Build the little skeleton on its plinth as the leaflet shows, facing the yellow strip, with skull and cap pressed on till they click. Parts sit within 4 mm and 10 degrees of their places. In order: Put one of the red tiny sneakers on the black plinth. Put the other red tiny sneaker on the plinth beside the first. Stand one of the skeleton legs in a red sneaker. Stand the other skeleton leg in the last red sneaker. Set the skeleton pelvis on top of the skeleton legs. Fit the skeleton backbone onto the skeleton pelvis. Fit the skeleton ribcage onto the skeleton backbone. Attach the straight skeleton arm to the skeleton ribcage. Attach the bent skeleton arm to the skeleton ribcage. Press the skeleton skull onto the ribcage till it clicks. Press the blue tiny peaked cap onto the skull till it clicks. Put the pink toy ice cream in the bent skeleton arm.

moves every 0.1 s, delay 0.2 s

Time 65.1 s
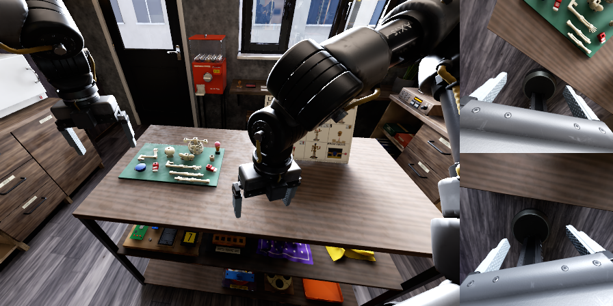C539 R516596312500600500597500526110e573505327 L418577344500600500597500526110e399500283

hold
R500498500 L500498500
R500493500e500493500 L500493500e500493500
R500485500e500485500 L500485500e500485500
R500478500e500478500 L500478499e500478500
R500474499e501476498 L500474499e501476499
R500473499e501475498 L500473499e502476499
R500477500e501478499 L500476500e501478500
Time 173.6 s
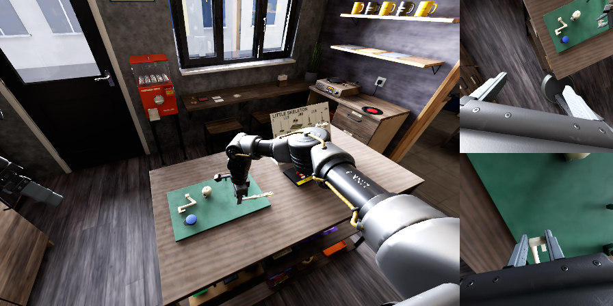C539 R506674376499600500475500597033e550578343 L398578309507596525596500474110e357506241

R506495504502502501500
R513488507505505503500
R524477513510510507500
R534466519514515510500
R539461521517518513500
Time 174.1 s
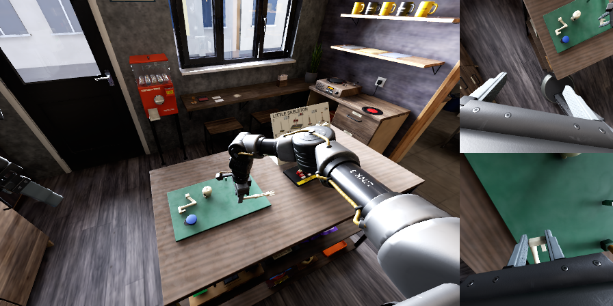C539 R511669379496600508482492598033e561575344 L398579309507596525596500474110e357506241

R537462520517518515500
R535464519517518517500
R532465518517518519500e567496474
R530465516516518520500
R529465516515517521500
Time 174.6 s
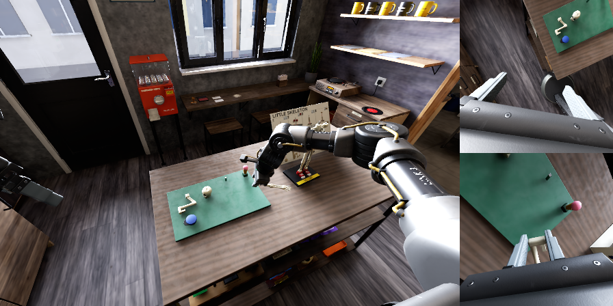C539 R527652388479590538516465592033e598570336 L398578309507596525596500474110e357506241

R530467516515516522500
R531467516515515523500
R531466515514513524500
R530465515514511525500
R531464516514510526500
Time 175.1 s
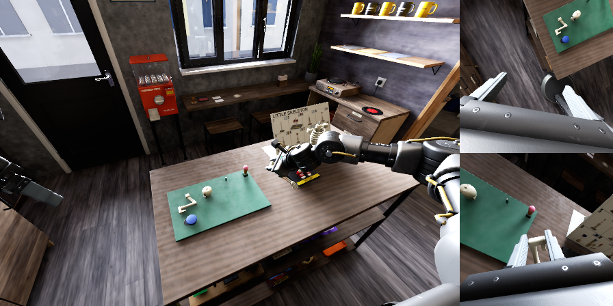C539 R543634397465565567556457571033e623572318 L398579309507596525596500474110e357507241

R532463516513509527500
R535461517513508528500
R537461518513506528500
R539461520512504527500e509500487
R540461521511503525500
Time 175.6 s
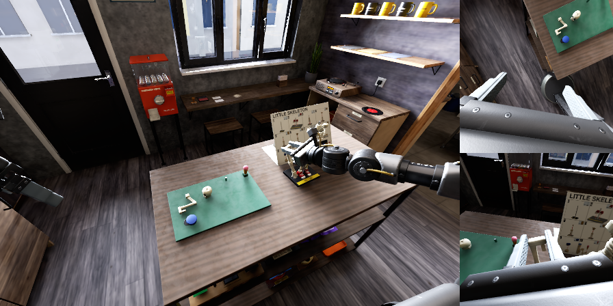C539 R560615405456529585583477551033e635575303 L398579309507596525596500474110e357507241

R535467521508501519500
R529477520505500512500
R522486519503500506500
R516493517
R509500514
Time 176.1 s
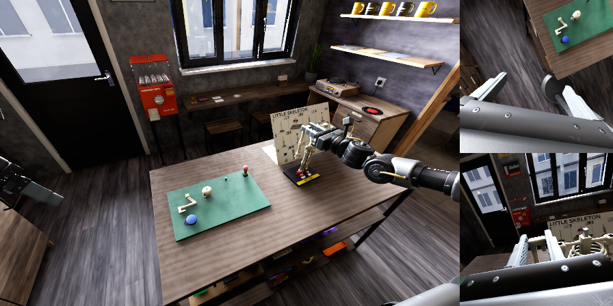C539 R579598416453500588588500547033e636574301 L398579309507596525596500474110e357507241

R505504510
R501506505
R501505502
R500503500
hold
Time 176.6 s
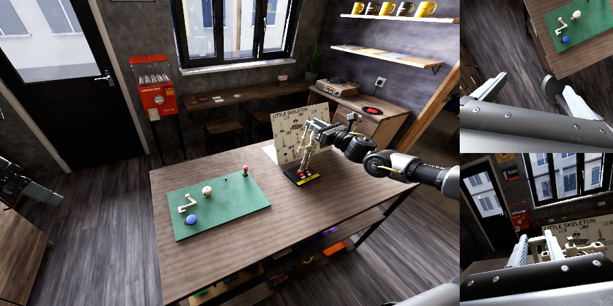C539 R582599420454500589589500546033e635576304 L398579309507596525596500474110e357507241

hold
hold
hold
R500500499500501501500
R500501499
R500502499501501500500
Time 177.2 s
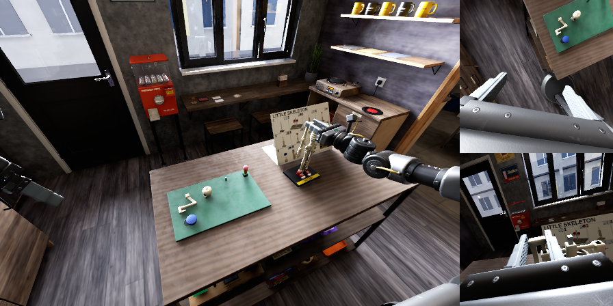C539 R582600420454500589589500546033e635576304 L398579309507596525596500474110e357507241

R500502500
R500503500500500500500
R500503500
R500503500
R500503500
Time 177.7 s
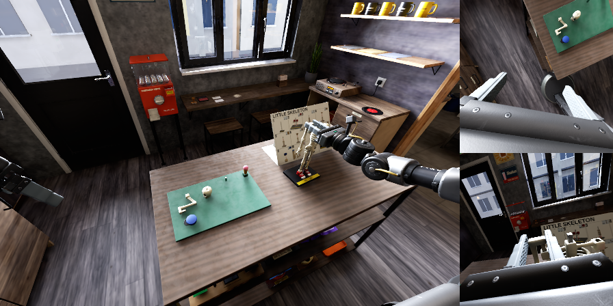C539 R582601420455499589589500545033e634577304 L398579309507596525596500474110e357507241

R500504499
R500505499
R500505500
R499505500
R499504500
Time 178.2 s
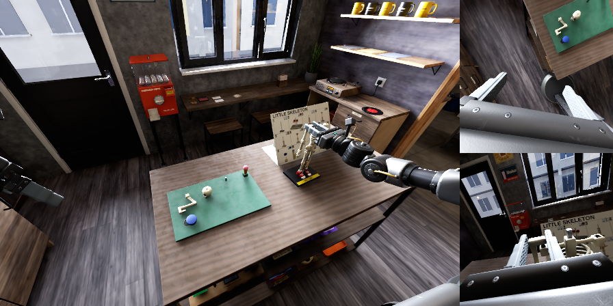C539 R582603420455499589589500545033e634578304 L398579309507596525596500474110e357507241

R500503500
R500503500
hold
hold
hold
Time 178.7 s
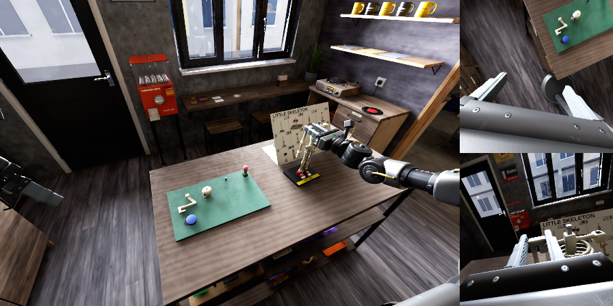C539 R582605420455499589589500545033e633579305 L398579309507596525596500474110e357507241

R500500499500500500510
R500500498500500500508
R504497491
R509492482
R513483476
R514474475
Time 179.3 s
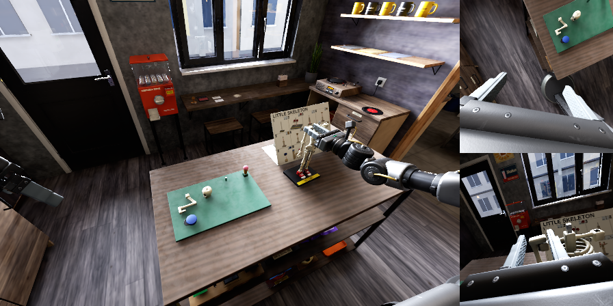C539 R583604416455499589589500545041e636577301 L398579309507596525596500474110e357507241

R510465481
R505462489
R501470496
R501482498
R501491499
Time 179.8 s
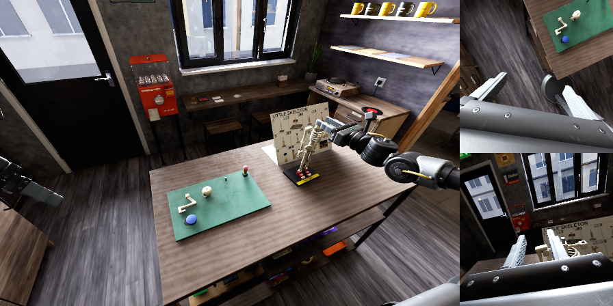C539 R588588408455499589589500545041e643568292 L398579309507596525596500474110e357507241

hold
hold
hold
B500500501
B500500508
B500500520
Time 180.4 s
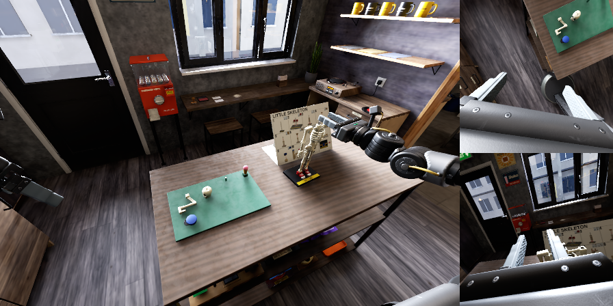C539 R588586408455499589589500545041e643567291 L398579309507596525596500474110e357507241

R498500500 L499500499 B500500536
B500500550
R496499500 B500500561
R497499500 L498500499 B500500570
R498499500 L499500499 B500500576
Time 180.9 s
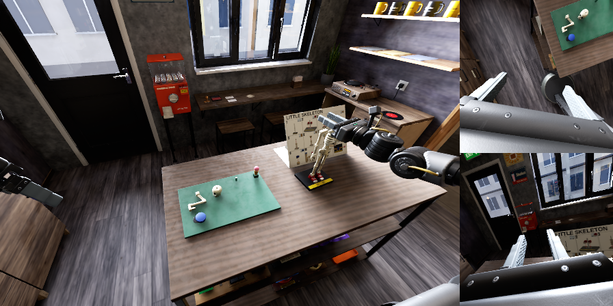C539 R587586408455499589589500545041e641568295 L398579309507596525596500474110e356507237

R499499500 B500500577
L500500499 B500500574
B500500571
B500500562
B500500551
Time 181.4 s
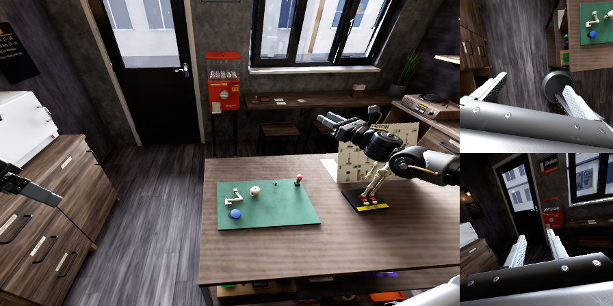C539 R587586408455499589589500545041e641568295 L398579308507596525596500474110e356507237

R502501499 B500500538
B500500523
R503501499 L502499501
R503500499
L502500501
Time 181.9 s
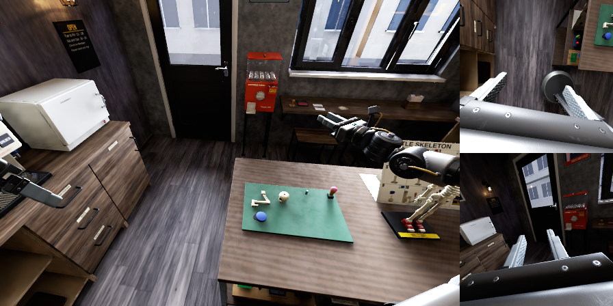C539 R588586408455499589589500545041e643568291 L398579309507596526596500474110e357507241

hold
hold
hold
R494506498498500497511
R488515495496500494500
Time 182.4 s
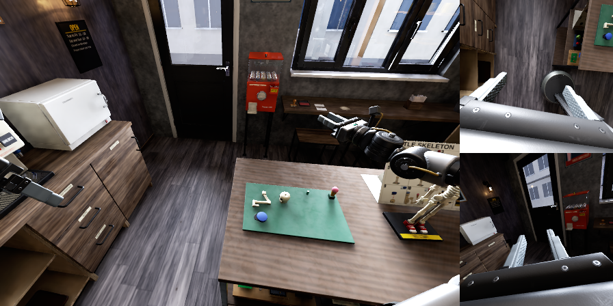C539 R588586408455499589589500545041e643567291 L398579309507596525596500474110e357507241

R476529490492499487500
R466541487488498481500
R460546485486497476500
R461546484484496474500
R463543483483494474500
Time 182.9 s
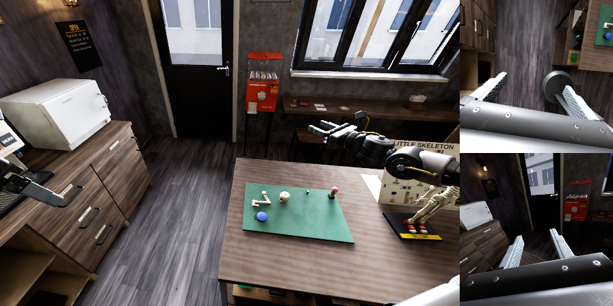C539 R577599404455520587587488548052e641568294 L398579309507596525596500474110e357507241

R466540483483493474500
R469538484483492475500
R470537484482490476500e468497542
R470537484481489477500e460496546
R470537484481489478500e454495547
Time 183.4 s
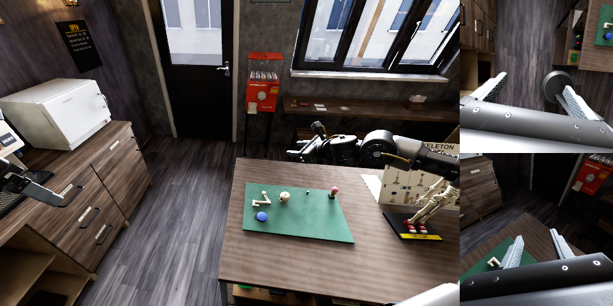C539 R559621396464562570570467564052e631569310 L398579309507596525596500474110e357507241

R469538482480487479500
R469537482479486480500
R468539481479486481500
R467541480479486482500
R466545479478485484500e426501532
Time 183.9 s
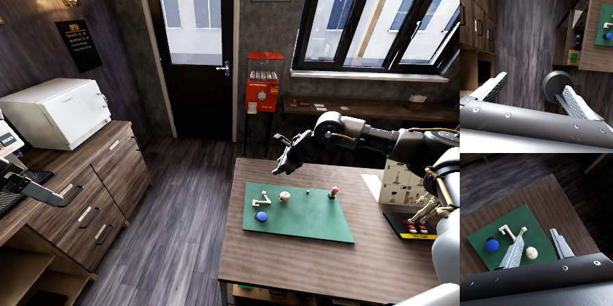C539 R543640387480591537540473588052e605569332 L398579309507596525596500474110e357506241

R465548479479485486500e421500527
R470545484485489490500e433506517
R476542488490493494500e448516508
R486532492
R493521496
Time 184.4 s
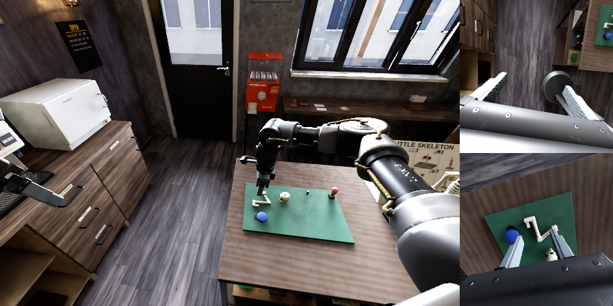C539 R526665377499600501513499599052e572572343 L398579309507596525596500474110e358507241

R499510499500500500500
hold
hold
hold
hold
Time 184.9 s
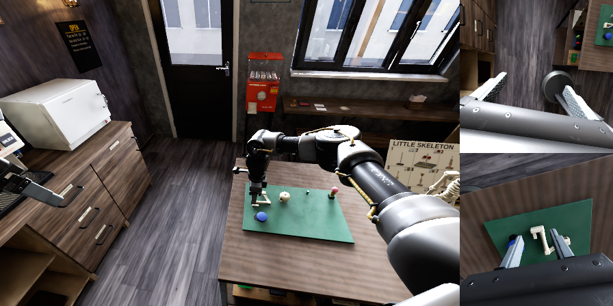C539 R523671376500600500512500599052e567576343 L398579309507596525596500474110e357507241

R500505500
R500511500
R500519499
R500522500
R500522500
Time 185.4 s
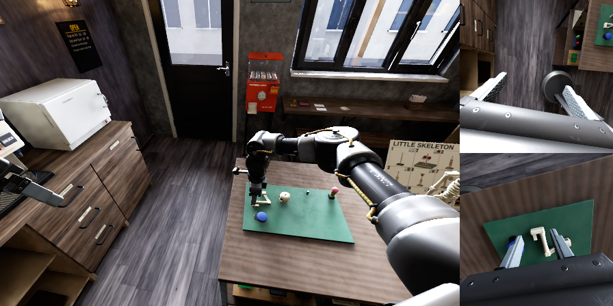C539 R523674377500600500512500599052e566578343 L398579309507596525596500474110e357507241

R499517501
R500512500
R500507500
R500504500
hold
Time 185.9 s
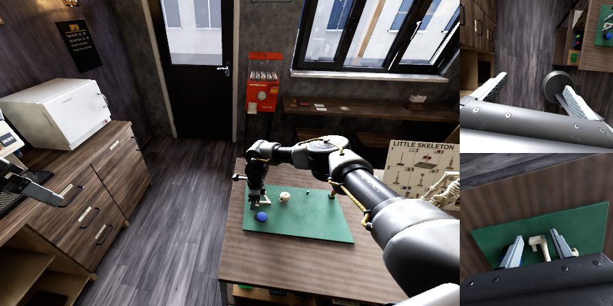C539 R523683377500600500512500599052e563584342 L398579309507596525596500474110e357507241

hold
hold
hold
R501499500501501500460
R501499500501501500460
R500500499500500500460
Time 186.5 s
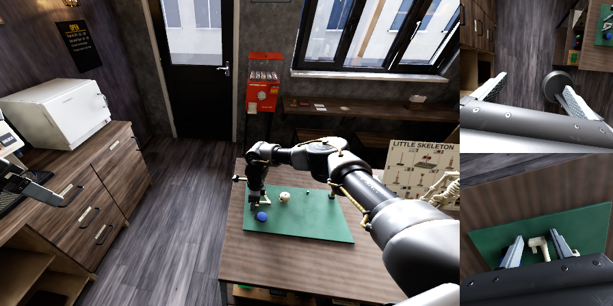C539 R523683377500600500513500599052e563584342 L398579309507596525596500474110e357507241

R500499500500500500460
R500492500500500500466
R500484500
R500473500
R500466499
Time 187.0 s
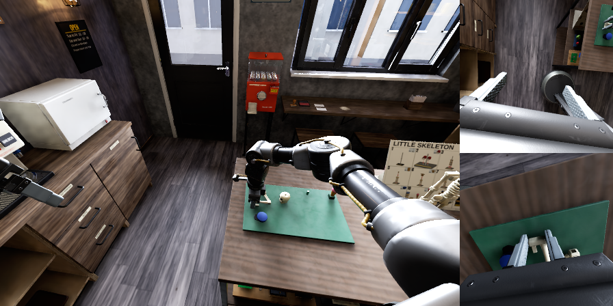C539 R523680377500600501513499599033e565582342 L398579309507596525596500474110e357507241

R500459500
R500459500e509472503
R500466500e505472503
R500478499e500477503
R500490500
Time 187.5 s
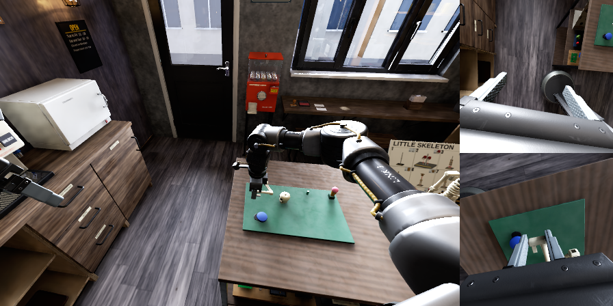C539 R523662377500600501513499599033e569570344 L398579309507596525596500474110e357507241

R500497500
hold
hold
B500500497
B500500487
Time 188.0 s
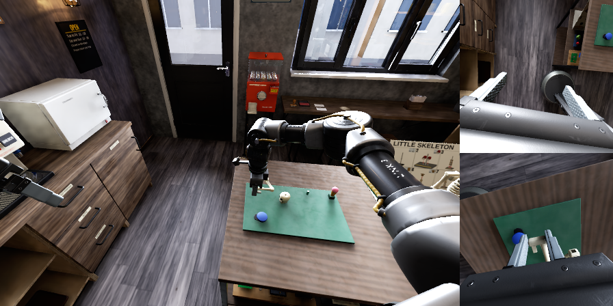C539 R523659376500600501513499599033e569567344 L398579309507596525596500474110e357507241

B500500471
R502500500 L502500501 B500500455
R504501501 B500500443
R504501501 L504499502 B500500433
B500500426
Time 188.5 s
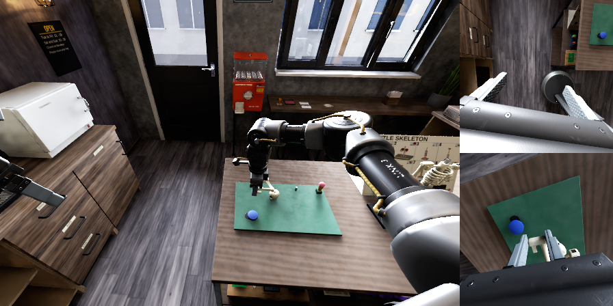C539 R524659376500600501513499599033e567567346 L399579309507596525596500474110e357507238

R501499499 B500500423
L500500499 B500500424
B500500429
B500500435
B500500445
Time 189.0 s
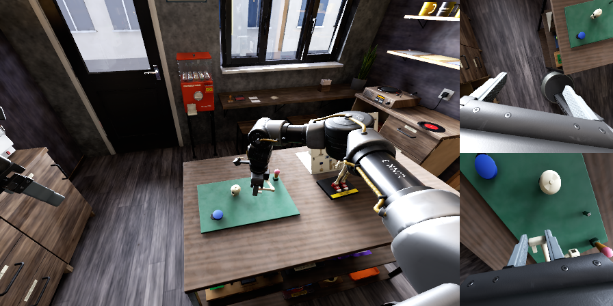C539 R524659376500600501513500599033e567567346 L399579309507596525596500474110e356506238

R499500500 B500500459
L498500498 B500500473
R497499499 B500500488
R497499499 L497500498
hold
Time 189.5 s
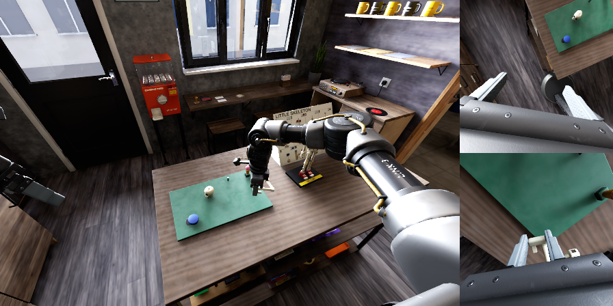C539 R523659376500600501513500599033e569567344 L398579309507597525596500474110e357507241

hold
hold
hold
hold
hold
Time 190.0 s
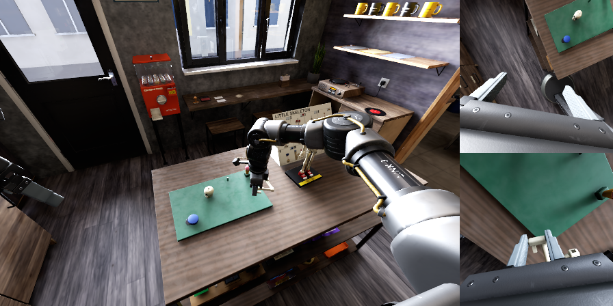C539 R523659376500600501513500599033e569567344 L398579309507596525596500474110e357507241

hold
R506496503502501501500
R515490508504503502500
R530480515508506505500
R542471520512509507500
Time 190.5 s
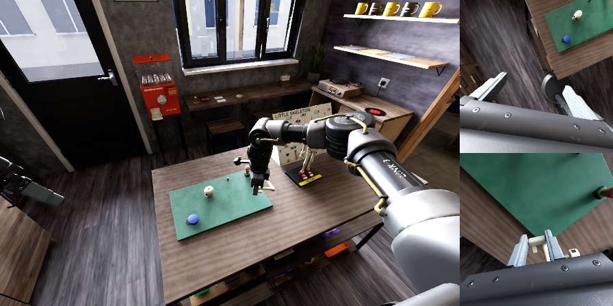C539 R528657379498600504516496599033e574566344 L398579309507596525596500474110e357507241

R549464523516512510500
R550462521518513513500
R550461520519514515500e575490462
R549460520520514516500
R548459519520514518500
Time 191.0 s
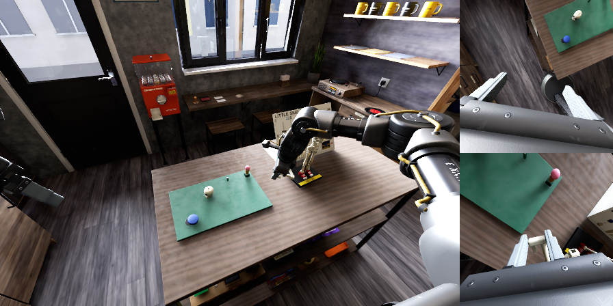C539 R550640389484593532537475589033e608560331 L398579309507596525596500474110e357507241

R549459519520514520500
R549459518519513522500
R549459518519512523500
R548459517518510523500
R548458518518509524500
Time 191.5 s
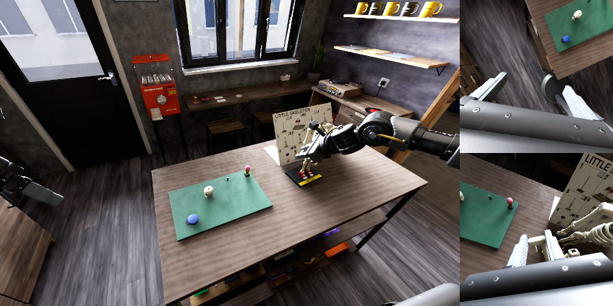C539 R577617399466564569570468564033e636562304 L398579309507596525596500474110e357507241

R550457520518508525500
R550458521517507524500
R552460523516505524500
R551463527515504523500
R545472535513503521500
